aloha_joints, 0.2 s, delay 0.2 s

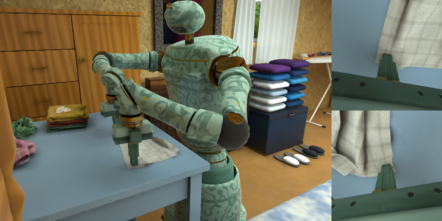R joints 109 17 -99 105 122 -99 27, 463 -23 834, 0 -1 -100, 100 1 0, 0. L joints 76 48 -57 111 126 -136 9, 502 243 835, 0 1 -100, -99 14 0, 0. Torso joints 191. Base. Camera 748 876 1204, -47 -83 -30, -87 50 -1
[1.325, 0.831, -0.988, 1.941, 2.201, -2.377, 0.152, 0.00, 1.905, 0.295, -1.722, 1.831, 2.123, -1.723, 0.477, 0.00, 0.191, 0.000, 0.000, 0.000]

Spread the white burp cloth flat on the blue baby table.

[1.315, 0.856, -0.992, 1.985, 2.199, -2.363, 0.171, 0.25, 1.901, 0.294, -1.724, 1.828, 2.119, -1.722, 0.475, 0.00, 0.190, 0.000, 0.000, 0.000]
